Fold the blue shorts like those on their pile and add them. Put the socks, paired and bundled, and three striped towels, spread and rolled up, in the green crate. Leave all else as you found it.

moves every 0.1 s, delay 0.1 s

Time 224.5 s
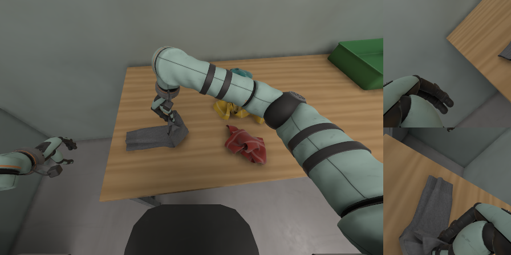C557 R481600326535593487412537530000t513529606i518541605m505543605e556567307 L400611299499600509523509403034t513484604i518437605m503438605e365544216 E500548

R525499504500504500500 B496507522
R526499504500504500500 B496507523
R527498504500505500500 B496508523
R527498504500505500500 B496508524
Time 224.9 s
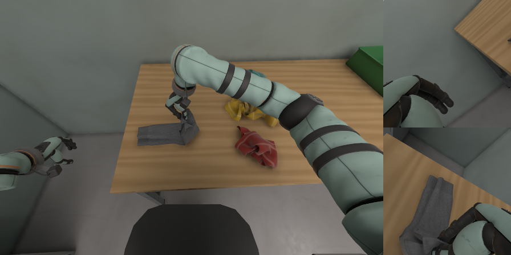C557 R492600328534593486415537536000t513529606i518541605m505543605e565568306 L400611299499600509523509403034t513484604i518437605m503438605e365544216 E500548

R526499503500505500500 B497508524
R527499502499505499500 B497508524
R528499502499504499500e521502494 B496508524
R528498502500504500500 B496508525
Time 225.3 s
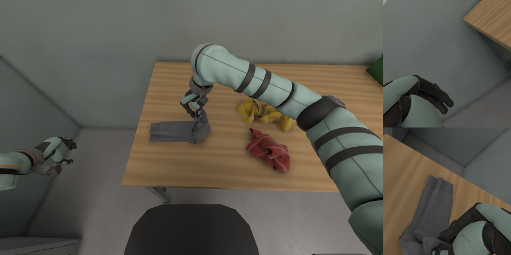C557 R504600330533593482418538543000t513529606i518541605m505543605e576568304 L400611299499600509523509403034t513484604i518437605m503438605e365544216 E500548

R528498501500505500500 B496508525
R528498500500505500500 B496508524
R528499500500505500500 B496508524
R528499500500505499500 B496508524
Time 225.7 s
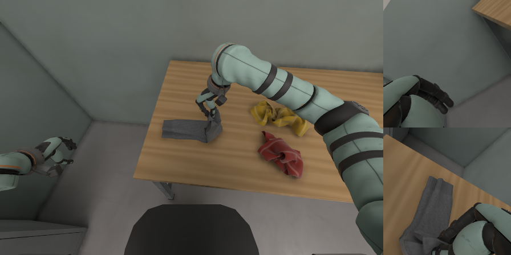C557 R516600330531593481421537549000t513529606i518541605m505543605e586569301 L400611299499600509523509403034t513484604i518437605m503438605e365544217 E500548

R528499499500504499500 B496508524
R527498499500504500500e519502489 B496507524
R526498499499505500500 B496507524
R527499498499505500500 B497508523
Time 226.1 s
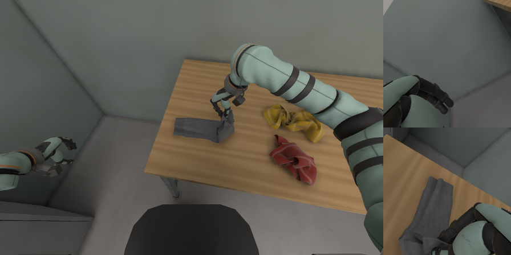C557 R528600330530593478425537554000t513529606i518541605m505543605e596568296 L400611299499600509523509403034t513484604i518437605m503438605e365544217 E500548

R526499497500504500500 B497508522
R525499498500504499500 B496507522
R525499497500504499500 B496507522
R524498495500504500500 B497507521
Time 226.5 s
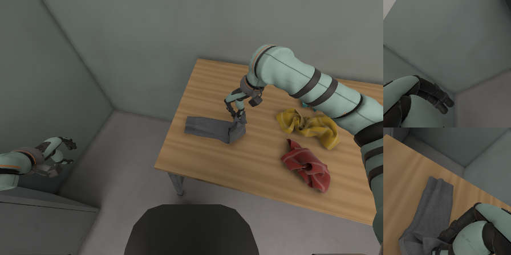C557 R539600330529593476429538559000t513529606i518541605m505543605e605567290 L400611299499600509523509403034t513484604i518437605m503438605e365544216 E500548

R523499496500504500500 B497506520
R522499497500504500500e513501487 B497506520
R521499496500504500500 B497506519
R520498495500503500500 B497506518
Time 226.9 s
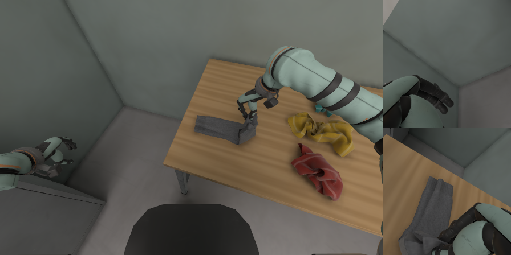C557 R548600328527593475432537564000t513529606i518541605m505543605e611566284 L400611299499600509523509403034t513484604i518437605m503438605e365544216 E500548

R519498495500503500500 B497506517
R518499495499503500500 B498505516
R517499496499503500500 B498505515
R516499497500503499500 B498505514
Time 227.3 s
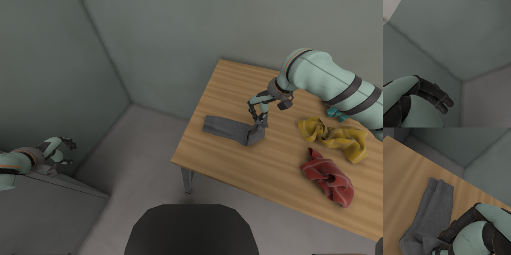C557 R556600327526593473435537566000t513529606i518541605m505543605e617565279 L400611299499600509523509403034t513484604i518437605m503438605e365544216 E500548

R514499496500502499500 B498504513
R513498496500502500500 B498503512
R512498496500502500500 B498503510
R511499496500502500500 B499504509
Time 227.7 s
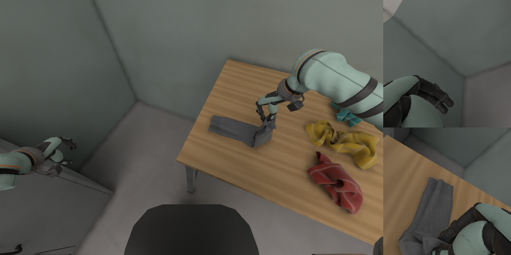C557 R562600325525593472438538569000t513529606i518541605m505543605e620563274 L400611299499600509523509403034t513484604i518437605m503438605e364544216 E500548

R510499497 B499503508
R507499497500501500500 B499502508
R507499497500501500500 B499502506
R506499497500501500500 B499502505
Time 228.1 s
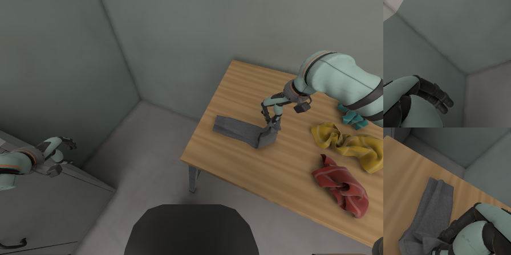C557 R566600324524593471439538570000t513529606i518541605m505543605e623562271 L400611299499600509523509403034t513484604i518437605m503438605e364544216 E500548

R504499498500501500500 B499501504
R503498498
hold
hold
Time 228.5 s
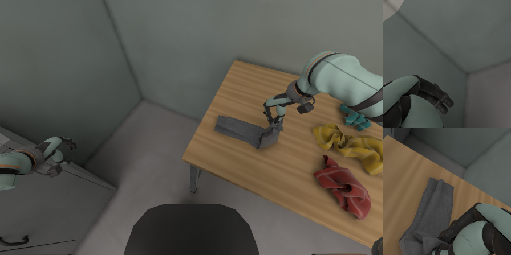C557 R568600324524593471440538571000t513529606i518541605m505543605e623561270 L400611299499600509523509403034t513484604i518437605m503438605e364544216 E500548

hold
R500499499
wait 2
R496502502499497498500
R491507506497493496500
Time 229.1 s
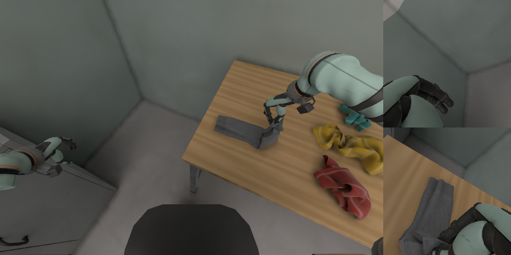C557 R568600324524593471440538571000t513529606i518541605m505543605e623561270 L400611299499600509523509403034t513484604i518437605m503438605e364544215 E500548

R486512510495490495500
R483515512494488494500
R482516512494487493500
R482516511495488492500
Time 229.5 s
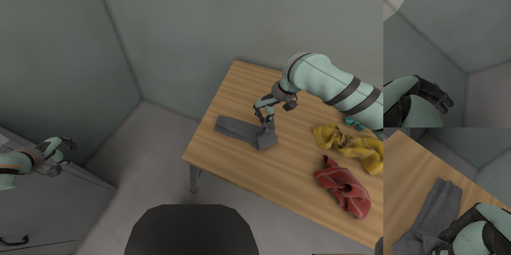C557 R562606328535588468434547559000t513529606i518541605m505542604e616565279 L400611299499600509523509403034t513484604i518437605m503438605e364544216 E500548

R483517510496489493500
R484518510496490494500
R484519510497491494500
R484519509497491494500
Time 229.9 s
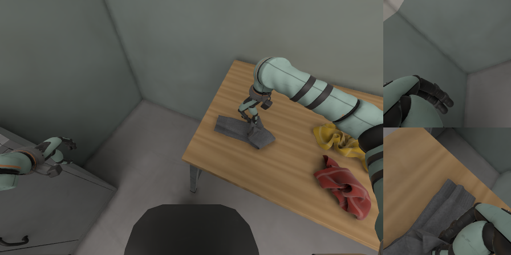C557 R555614333550581469431559543000t513529606i518541605m505542604e604569290 L400611299499600509523509403034t513484604i518437605m503438605e364544215 E500548

R485519509498492495500
R485519508499494496500
R489515505500496497500
R493509503500497499500
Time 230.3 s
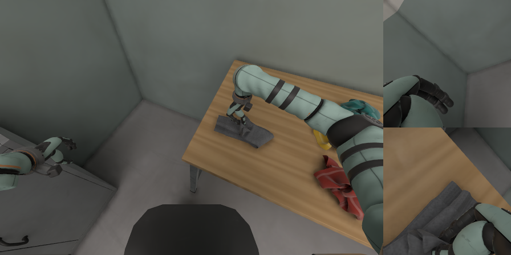C557 R548623337560575471432566532000t513529606i518541605m505542604e593574295 L400611299499600509523509403034t513484604i518437605m503438605e364544215 E500548

R497504501500498500500e493508500
hold
hold
hold
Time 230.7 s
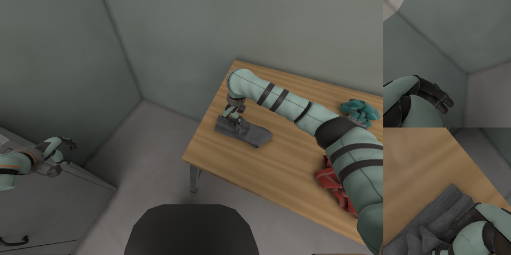C557 R546626339561574473432567530000t513529606i518541605m505542604e589577296 L400611299499600509523509403034t513484604i518437605m503438605e364544215 E500548

Rm499493496
Rt502524490i498489494m499498498
Rt500507496i500504499m499508500
Rt499494499i499516501m500514501
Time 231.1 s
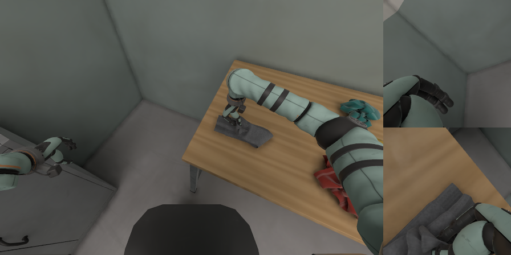C557 R546626339561574473432567530000t514530606i521541605m504543604e590577296 L400611299499600509523509403034t513484604i518437605m503438605e364544215 E500548

Rt499490499i496517500m500514501
Rt500488500i497514500
Rt500494500i499505499m500503500
Rt500499500i499500500
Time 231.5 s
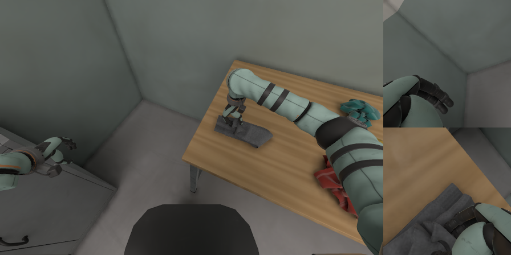C557 R546626339561574473432567530023t512522604i518558605m504557605e590577296 L400611299499600509523509403034t513484604i518437605m503438605e364544215 E500548

Ri500498500
hold
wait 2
R494498502
R487498505
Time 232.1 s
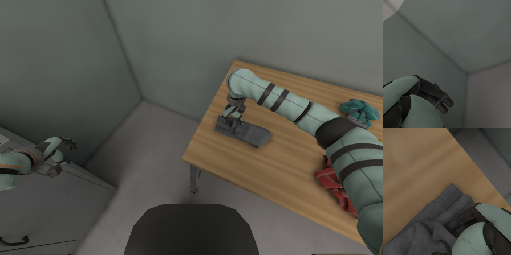C557 R546626339561574473432567530022t512522604i518557605m504557605e590577296 L400611299499600509523509403034t513484604i518437605m503438605e364544215 E500548

R480497508501500503500
R478495509503500506500
R483489507505501510500
R490483504506502512500
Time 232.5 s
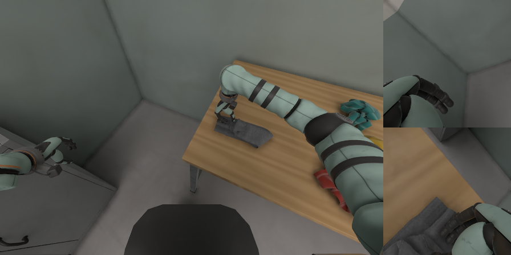C557 R537624343557578475428562532022t512522604i518557605m504557605e584577299 L400611299499600509523509403034t513484604i518437605m503438605e365544215 E500548

R497477500506503513500
R502473497506503512500
R503479496506504512500
R504487496507505513500
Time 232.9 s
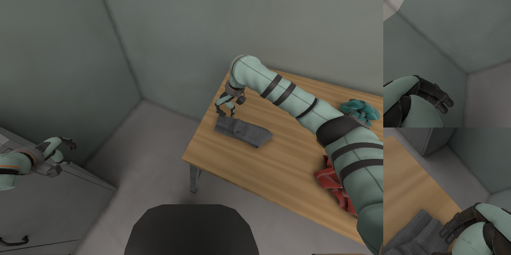C557 R535615343540590481420544540022t512522604i518557605m504557605e590576296 L400611299499600509523509403034t513484604i518437605m503438605e364544215 E500548

R510492494508505513500
R515494491508505513500
R520496488508505513500e526518468
R524497486508506513500
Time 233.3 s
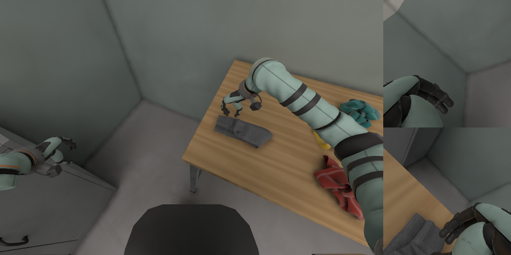C557 R539612341520597490417522551022t512522604i518557605m504557605e600580288 L400611299499600509523509403034t513484604i518437605m503438605e364544215 E500548

R527497485508505512500
R528498485507505511500
R529499485506505510500
R529499485506504509500
